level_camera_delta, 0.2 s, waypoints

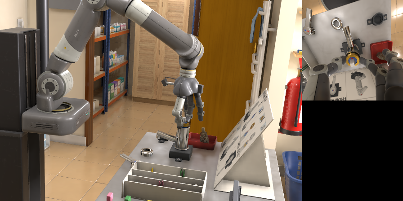R 152 463 1397, 0 100 0, 51 0 86, 35, tips 0 -30 175, 30 95 176, 0 28 177, -30 94 176. Camera 604, 2 27 96, 100 -6 0

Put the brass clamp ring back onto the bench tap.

R500501501500552500485t500517494i500500500m500472490r500500500
